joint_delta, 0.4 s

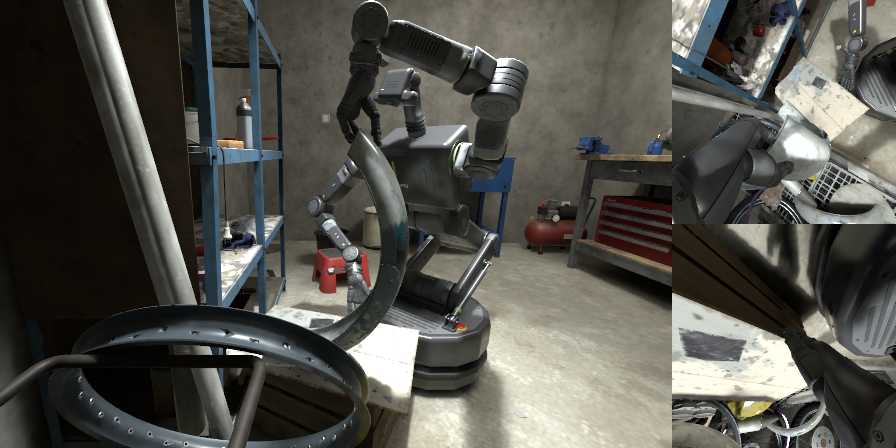R joints 39 47 -85 107 -34 -25 -79, 388 -79 340, 84 52 -15, -33 29 -90, 30, tips 56 104 74, 27 144 97, 4 153 102, -18 146 95, -40 123 85. L joints 146 22 -91 65 -68 105 154, 608 149 894, -15 51 -85, -26 81 53, 0, tips 15 -40 124, 21 -54 126, 3 -53 125, -12 -52 121, -27 -61 109. Torso joints 29. Camera 1162 565 869, -71 -67 -22, -69 72 2

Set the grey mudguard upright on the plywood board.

R535468482484543486480501i500499500m500500500r500495505 L501499501499500500500500t501466482i498528485m502509495r501505497l500502499
